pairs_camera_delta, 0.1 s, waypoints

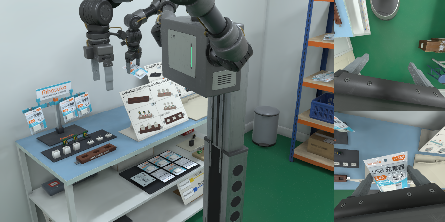R -201 -258 2081, -6 80 59, 46 -50 73, 93. L -200 -93 1085, 2 93 38, 48 32 -81, 110. Base. Camera 1703, -2 -93 -38

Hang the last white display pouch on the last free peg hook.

R: position x=+3 y=+0 z=+1 rotation rx=-0.3 ry=+0.1 rz=-0.3 grip=-5 | L: position x=+0 y=-2 z=+2 rotation rx=-0.1 ry=+0.0 rz=+0.1 | base forward=+13 left=+0 turn_left=+4.1
